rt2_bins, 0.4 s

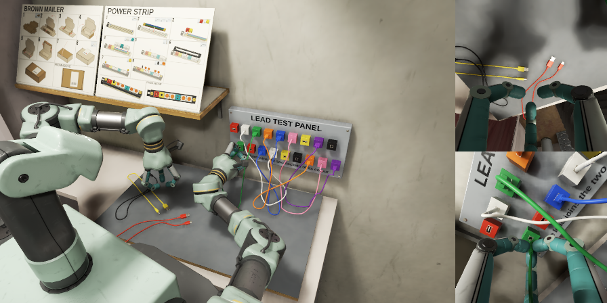R 708 174 174, 99 17 0, 0 0 -100, 6, tips 0 -11 132, 10 6 133, -9 6 132. L 454 306 141, 0 0 -100, 31 -95 0, 22, tips 0 20 133, 16 -9 132, -16 -10 133. Base. Camera -52 -350 799, 66 50 -56, 57 -82 -6

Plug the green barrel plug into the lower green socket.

0 140 130 129 128 128 128 255 128 129 128 127 127 127 129 128 127 128 128 128 128 128 128 215 128 128 128 128 128 128 128 128 128 128 128 128
